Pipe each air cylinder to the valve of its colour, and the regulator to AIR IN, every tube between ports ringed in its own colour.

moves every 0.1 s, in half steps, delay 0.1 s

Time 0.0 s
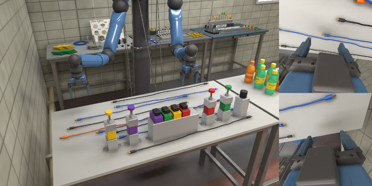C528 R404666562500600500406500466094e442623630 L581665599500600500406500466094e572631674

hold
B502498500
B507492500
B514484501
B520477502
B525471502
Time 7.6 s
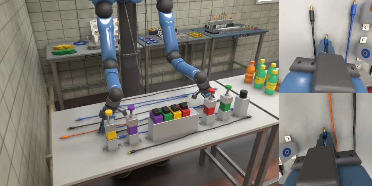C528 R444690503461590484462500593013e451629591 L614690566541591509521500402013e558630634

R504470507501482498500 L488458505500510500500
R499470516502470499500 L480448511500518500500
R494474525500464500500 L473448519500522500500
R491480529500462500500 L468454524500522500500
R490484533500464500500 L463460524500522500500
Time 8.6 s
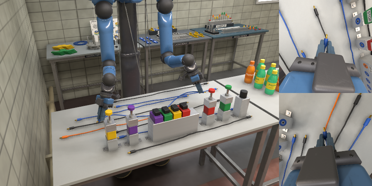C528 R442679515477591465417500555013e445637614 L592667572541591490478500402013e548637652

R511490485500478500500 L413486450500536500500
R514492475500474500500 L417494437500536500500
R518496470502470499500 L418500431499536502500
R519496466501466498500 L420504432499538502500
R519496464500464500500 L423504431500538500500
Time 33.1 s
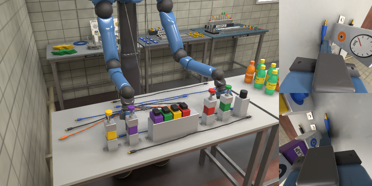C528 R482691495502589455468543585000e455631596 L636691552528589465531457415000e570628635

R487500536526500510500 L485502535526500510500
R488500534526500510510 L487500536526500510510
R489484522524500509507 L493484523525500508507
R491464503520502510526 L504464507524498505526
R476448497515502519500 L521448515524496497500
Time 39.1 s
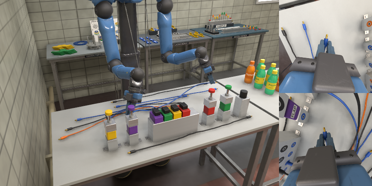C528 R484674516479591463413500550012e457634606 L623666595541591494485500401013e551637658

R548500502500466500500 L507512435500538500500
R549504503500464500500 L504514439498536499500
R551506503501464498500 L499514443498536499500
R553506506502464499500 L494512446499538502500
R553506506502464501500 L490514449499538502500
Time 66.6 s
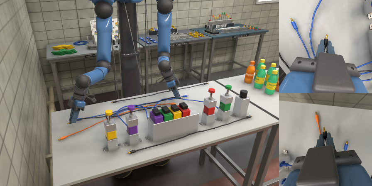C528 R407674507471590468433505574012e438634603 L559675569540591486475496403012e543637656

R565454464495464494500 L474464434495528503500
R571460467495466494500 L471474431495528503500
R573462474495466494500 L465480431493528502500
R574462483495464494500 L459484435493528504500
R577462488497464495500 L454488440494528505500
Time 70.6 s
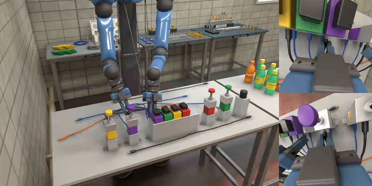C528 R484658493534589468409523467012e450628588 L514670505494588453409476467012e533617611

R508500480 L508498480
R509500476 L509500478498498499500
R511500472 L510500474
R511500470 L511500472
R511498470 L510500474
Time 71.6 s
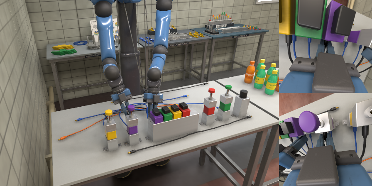C528 R484658492534590471409523466012e451625584 L514670503494589455409477466012e533613606

R502498494 L501498496
R500498500 L499498502
R501498504 L500500506
hold
hold
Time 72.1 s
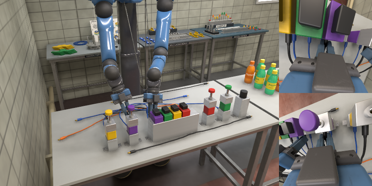C528 R484658492534588468409523467012e451627587 L514670503494588452409476466012e533617610

R501498502501498498522 L501498504500500500522
hold
R501498504500500500500
hold
hold
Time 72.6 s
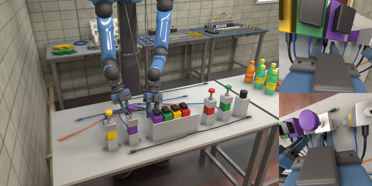C528 R484659492535588468409524466022e451627587 L514670504494588452409476466034e533617610

R499498502 L499500502
R498498501 L499498502
R496486507500502500500 L495486509500498500500
R490472518499506502500 L495472522501496498500
R476466532499518504500 L507466540501486496500
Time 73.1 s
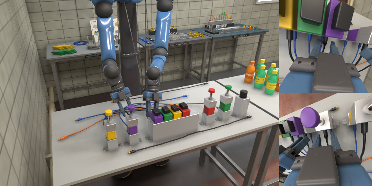C528 R483655494533588467408523468034e450628589 L514667506496588453409477465034e532619612

R458468542501528504500 L520468558503474497500
R445482542500534506500 L537482572503468497500
R438500540502536507500 L550498576504464495500
R435510537502534507500 L556508576504464495500
R434512532502534507500 L558510576504464495500
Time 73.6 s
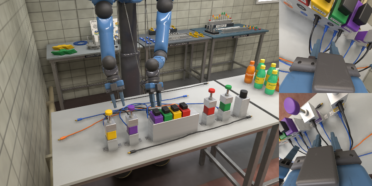C528 R468652505517590460402518498034e447633600 L524663525512589456423481440034e534628627

R431514533502534507500 L558512576504464495500
R433516534502534507500 L558510578506464495500
R433516534502534507500 L557510580505464497500
R434516532502532507500 L557510580505464497500
R436516531502532507500 L557510580506464495500
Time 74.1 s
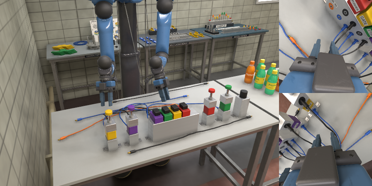C528 R450656515499591459405512530034e444636611 L540666547529590466447486416034e539634642

R434518530502534507500 L557510580506464495500
R434518530502534507500 L555510580507464498500
R436520531502534507500 L555508580507464498500
R436522531502532507500 L555508580507466498500
R436520531503532505500 L555508580507466498500
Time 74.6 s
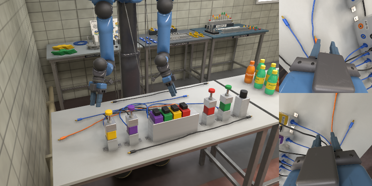C528 R431662523480591464419506559034e443638619 L556669569539590483478491403034e542637655

R439522529503534505500 L553508581507464498500
R437524529501534504500 L553510581506464500500
R437526529501532504500 L553510579506464500500
R439526528503532505500 L551510578506464500500
R442532526503534503500 L546518575506466500500
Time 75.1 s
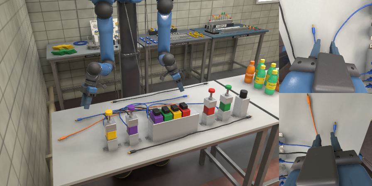C528 R414669531467591474442502581034e442638623 L571671591542591502512497401034e544638667

R449540524503532503500 L540526567504470499500
R469542513501524502500 L525532541504478499500
R488536505499514502500 L510532516502488499500
R498520501 L502518501
L500506500
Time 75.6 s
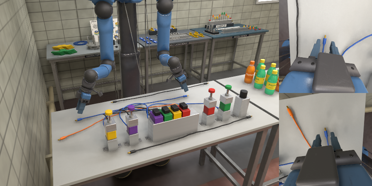C528 R407678535462591482458500591034e442638623 L577679601541591512529500404034e543638672

R502500501
hold
R499502502 L498502499
R500520500 L498518499
R501540498 L499536498
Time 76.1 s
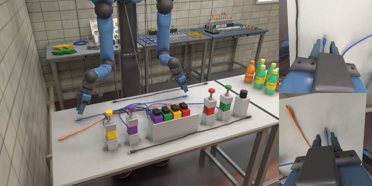C528 R407680535462591482458500591034e442638624 L577680600541591512529500404034e543638672

R501542498 L498540499
R500536500 L498536499
R500532500 L500532500
R499528502 L500528500
R499516502 L500516500
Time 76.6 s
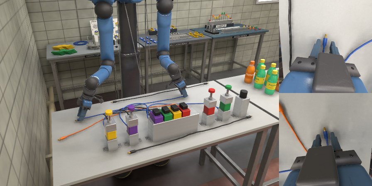C528 R407691535462591482458500591034e442638624 L576690600541590512529500404034e543638672

R500504500 L500504500499500502500
hold
R500498500500500500466 L500500500500500500466
hold
hold
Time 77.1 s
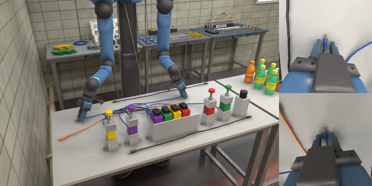C528 R407691535462591482458500591032e442638624 L576691600540591512529500404026e543638672

hold
hold
hold
hold
L499498502
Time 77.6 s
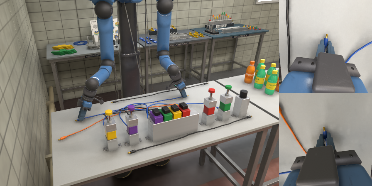C528 R407691535462591482458500591012e442638624 L576691600540591512529500404013e543638672

hold
hold
hold
R508486502 L504488501
R515472507500498500500 L511476503
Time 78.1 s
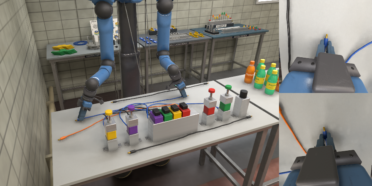C528 R407690535462591482458500591012e442638625 L577690600540591512529500404013e543638673

R530460511500494500500 L529462509500502500500
R547450516500490500500 L544450513500506500500
R566450522500486500500 L561452512500514500500
R583458523500480500500 L574462512501518498500
R591462524502476501500 L576468513501520498500
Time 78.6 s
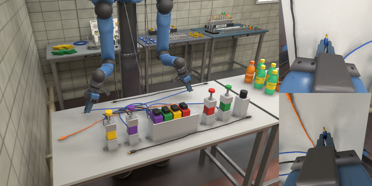C528 R422678540464590477448500585012e443638632 L590679603541591508520500402013e542638673

R595464525502476499500 L572470510501522498500
R596468521501476498500 L570470505501522498500
R597468517501474498500 L565472499500524500500
R600472514500472500500 L557476492500528500500
R601476510500470500500 L548480485501528498500
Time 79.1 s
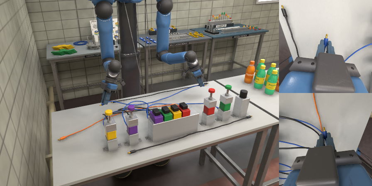C528 R449669545470590470429500570012e441638635 L609671604542591498497500400013e543638670

R605480505501468498500 L537484476501530498500
R607482499501466498500 L529488467500532500500
R606486495501466498500 L520490460500532500500
R607488491501466498500 L511492455500534500500
R608492489501466498500 L504496453500534500500
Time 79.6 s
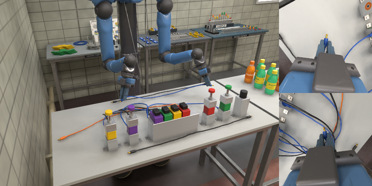C528 R478664545481590462410500544012e445638627 L616668594540591486467500406013e547638663

R608494487501464498500 L501500450498532499500
R609494485501464498500 L497500449498532499500
R607494485500464500500 L493500448500534500500
R603498485500464500500 L486502442499536502500
R601504485501466498500 L479504437499536502500
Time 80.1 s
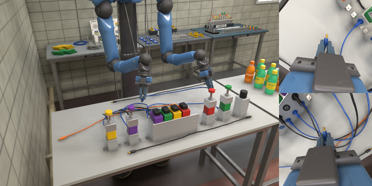C528 R508663541494591458401499512012e456636617 L615668579533591474438500421013e551637657

R598510482501466496500 L470508434498536501500
R594516479501466496500 L460510431498536501500
R589524477499470496500 L447514427497534503500
R580530478499472496500 L435516424497534503500
R567534479502474494500 L428520426499532504500
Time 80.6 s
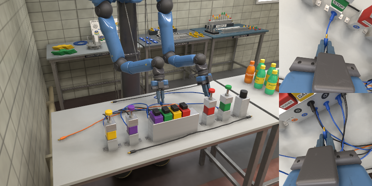C528 R533668535509591459402502482012e468632609 L602672560521591463415498447013e553636650

R557534478502478494500 L430522428499530504500
R552536474499482496500 L442522436497524503500
R548536473499484496500 L460522446497518503500
R534532471501488498500 L481522459499510504500
R519526472 L499520468499504502500
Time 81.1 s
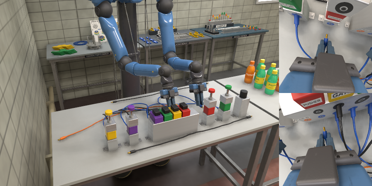C528 R547678528519591462406505466012e475628602 L589678543510591459407495465013e554634641

R509520476 L505518476
R505514483 L505514485
R502506492 L504504493
hold
L499498502
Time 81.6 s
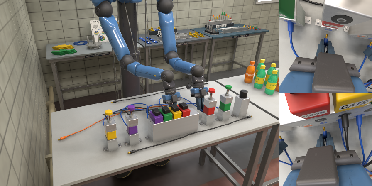C528 R549681524519591462406505465012e478625599 L590681539510591459406494465013e555632638

hold
hold
R498500499 L500500500
hold
R498500499
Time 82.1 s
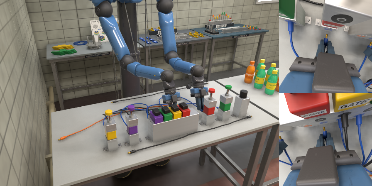C528 R549681524519591462406505465012e478626599 L590681539510591459406494465013e555632638

hold
hold
R502500494 L502500494
R504500487 L504500487
R505500483 L505498483
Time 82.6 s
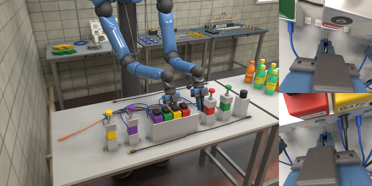C528 R549682522519591462406505466012e478625598 L590682538510591459406494465013e556632637

R507498483 L505498483
R507498483 L507500483
R506500487 L507500485
R503500490 L505498491
hold
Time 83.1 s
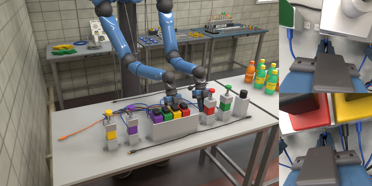C528 R550682519519591462406505465012e481622595 L591682535509591459406494466013e557630633

hold
hold
R505500491 L506498487
R507500483 L508498481
R509500478 L511498478
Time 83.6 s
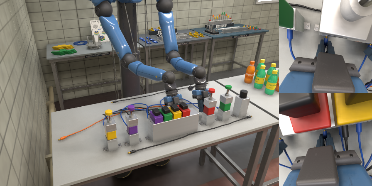C528 R550682518518591463406505465012e482621594 L591682534509591460406494465013e558630631

R510500474 L512498474
R511500472 L514498469
R511500470497500497500 L515498465
R512500468
hold
